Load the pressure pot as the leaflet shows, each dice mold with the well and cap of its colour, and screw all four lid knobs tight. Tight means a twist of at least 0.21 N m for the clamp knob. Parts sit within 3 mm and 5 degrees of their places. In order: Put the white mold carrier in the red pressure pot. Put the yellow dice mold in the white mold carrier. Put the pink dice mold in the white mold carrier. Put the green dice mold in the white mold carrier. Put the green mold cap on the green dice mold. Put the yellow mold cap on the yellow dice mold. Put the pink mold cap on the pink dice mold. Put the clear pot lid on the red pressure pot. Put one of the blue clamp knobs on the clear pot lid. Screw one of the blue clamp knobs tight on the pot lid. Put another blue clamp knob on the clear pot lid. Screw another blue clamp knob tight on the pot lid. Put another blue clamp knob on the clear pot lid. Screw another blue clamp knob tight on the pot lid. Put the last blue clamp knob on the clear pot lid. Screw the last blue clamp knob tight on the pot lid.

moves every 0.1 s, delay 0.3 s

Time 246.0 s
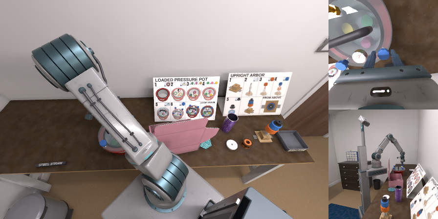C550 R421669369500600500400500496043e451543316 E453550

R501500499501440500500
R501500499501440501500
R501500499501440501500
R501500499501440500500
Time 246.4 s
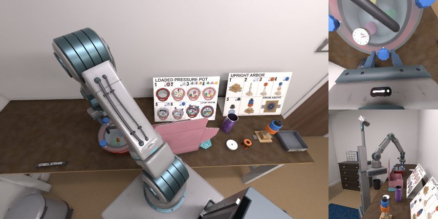C550 R421669369500600500439500420043e458542322 E453550

R501501499501440500500
R501500499501440500500e508510519
R501500499500440500500
R501500498500439500500
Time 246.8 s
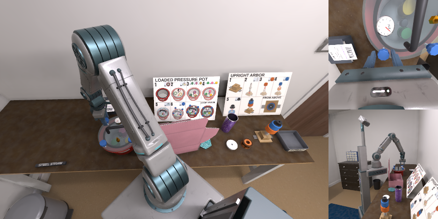C550 R421669369500600500523500403043e465542328 E453550

R501501499501439501500
R501501499501440501500
R501500499501440500500
R501500499501440500500
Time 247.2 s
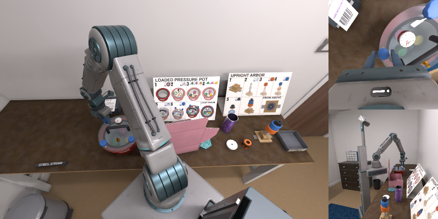C550 R421669369500600500590500457043e472544334 E453550

R501500499501443501500
R501500499500447501500
R501501499500461500500
R501501499500479500460
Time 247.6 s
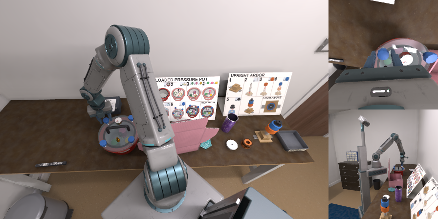C550 R421669369500600500591500542043e479546341 E453550

R501500498500492501460
R501500499500498501468
hold
R501500499500501500500
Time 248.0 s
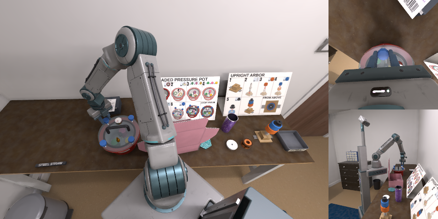C550 R421669369500600500561500579031e483549346 E453550

R501500499500514500500
R501500499499534500500
R501500499499550500500
R501501499499558500500
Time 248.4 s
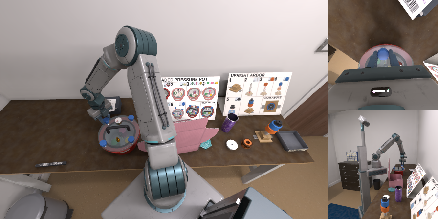C550 R421669369500600500562500578031e483549346 E453550

R501501499499560500500
R501501499499560500500
R501501499499560500500
R501501499499561500500
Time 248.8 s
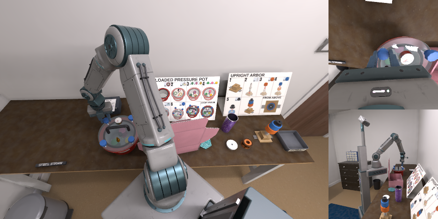C550 R421669369500600500599500516031e478546341 E453550

R501501500499561499500
R501501500499560499500
R501501500499560499500
R502501500498561499500
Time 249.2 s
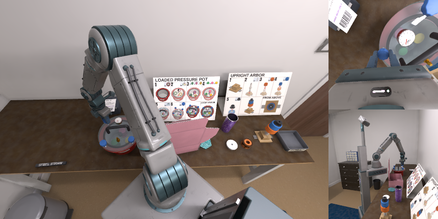C550 R421669369499600500575501433031e472543334 E453550

R502501500498561500500
R502502500498561500500
R502502500498560500500
R502502500498560500500
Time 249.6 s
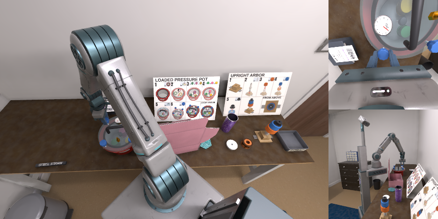C550 R421669369500600501495501400031e465542328 E453550

R502502500498561500500
R502502500498561500500e476511490
R502502500499561501500
R502502500499561501500
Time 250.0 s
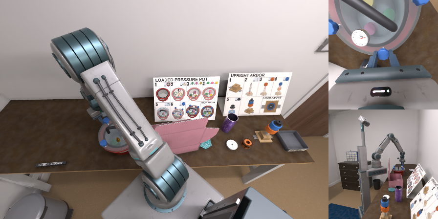C550 R421669369500600501420501440031e458542322 E453550

R502502500499560501500
R502502500499560500500
R502502501500561500500
R502503500500561500500
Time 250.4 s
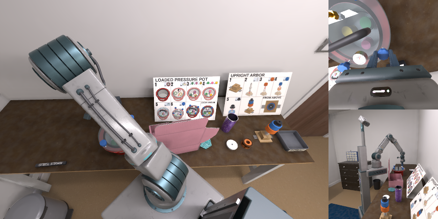C550 R421669369501600500403501525031e451543315 E453550

R502503500500560500500
R502503500499560500500
R502503501499561499500
R502503501499561499500
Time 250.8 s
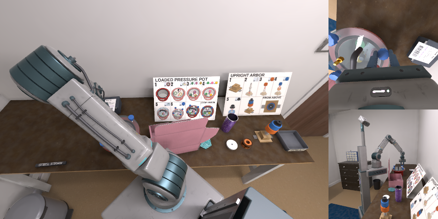C550 R420669369500600500458500591031e444546309 E453550

R502503501499558500500
R502503501499555500500
R502503501499540500500
R502503501499519500500
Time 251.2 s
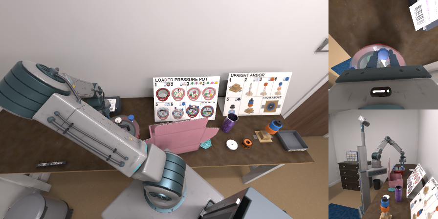C550 R420668369500600500544500590031e437550303 E453550

R503503501
hold
R501501500500500500500
hold
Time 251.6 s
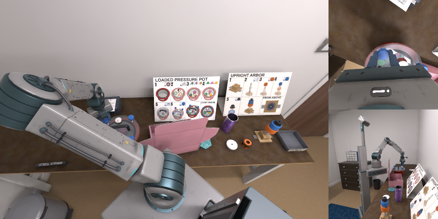C550 R420668369500600500580500560031e432554299 E453550

hold
hold
hold
R501501499500500500500
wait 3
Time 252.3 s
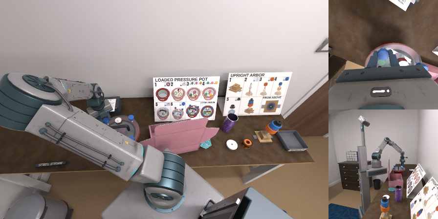C550 R420668369500600500580500560031e432554298 E453550

R501501499500499500512
hold
hold
hold
R502500499500493500500
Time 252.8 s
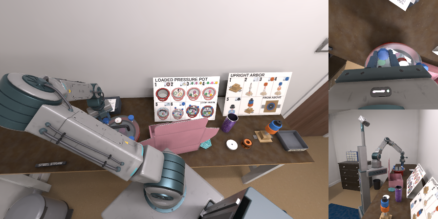C550 R420668369500600500580500560042e432554298 E453550

R502501500500473501500
R502501501500455501500
R502501501501445500500
R501500500501441500500
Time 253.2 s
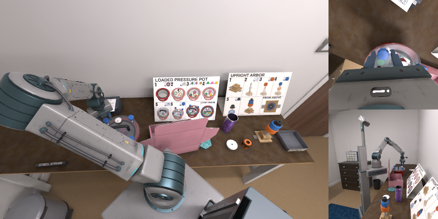C550 R420669369501600500575500567043e432554298 E453550

R501500498500440500500
R501500499500440500500
R501500499501440500500
R500500499501439501500
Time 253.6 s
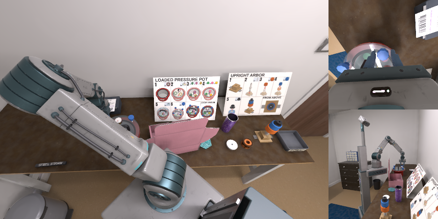C550 R421669369500600500503500600043e439549304 E453550

R501500499501439500500
R501500500501440500500
R501500499500440500500
R501500499500440500500
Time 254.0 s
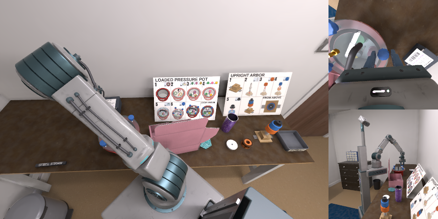C550 R421669369500600500424500566043e446545311 E453550

R501500499501440500500
R501500499501440500500
R501500499500440500500
R501500499500440500500
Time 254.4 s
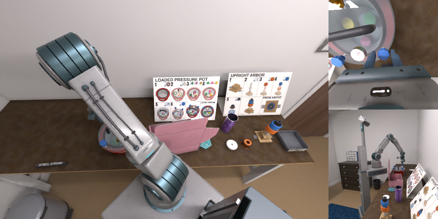C550 R421669369500600500401500483043e453543317 E453550

R501500499501440500500
R500500499501440501500
R500500499501440501500
R501501499501440500500
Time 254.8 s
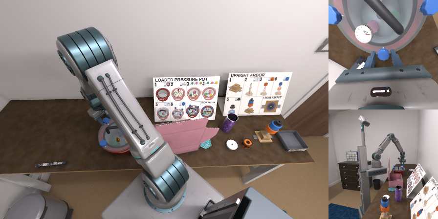C550 R421669369500600500450500413043e460542323 E453550

R501500498501439500500
R501500499500439500500e509510519
R502500499500440500500
R501501499501440500500
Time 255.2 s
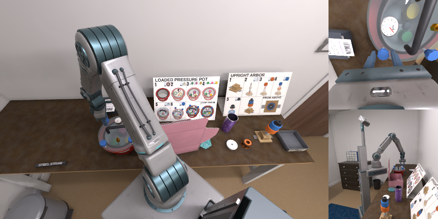C550 R421669369500600500536500407043e466542329 E453550

R501501499501440501500
R501500499501440501500
R501500499501440501500
R501500498501441500500
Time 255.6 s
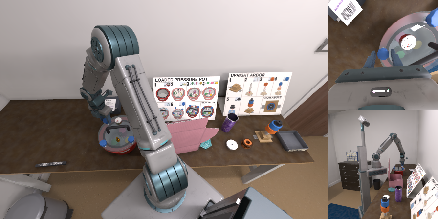C550 R421669369500600500595500469043e473544335 E453550

R501500499500445500500
R501501499500454500500
R501501499500472501500
R501500499500488501460
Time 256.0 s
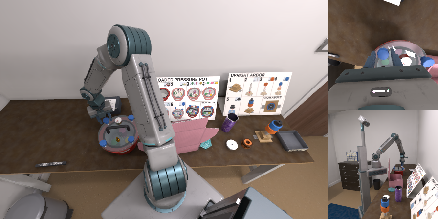C550 R421669369500600500585500552043e480547342 E453550

R500500499500497500460
R501500499500500500461
hold
hold
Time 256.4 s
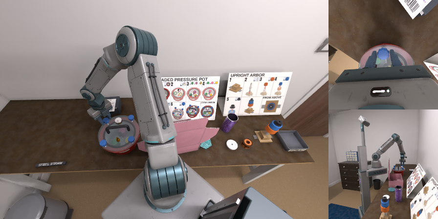C550 R421669369500600500561500579032e484549346 E453550

hold
R500501499500521500500
R500501499500543500500
R500501499500554500500
R501501499499556500500
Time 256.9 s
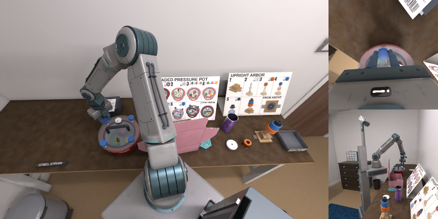C550 R421669369500600500564500577031e484549346 E453550

R501501499499557500500
R501501499499557500500
R501501500499557500500
R501502500499558500500
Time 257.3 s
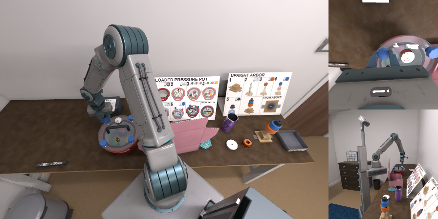C550 R421669369500600500600500510031e478546340 E453550

R501502500499558499500
R502502499499557499500
R502502499499557499500
R502502499498557499500
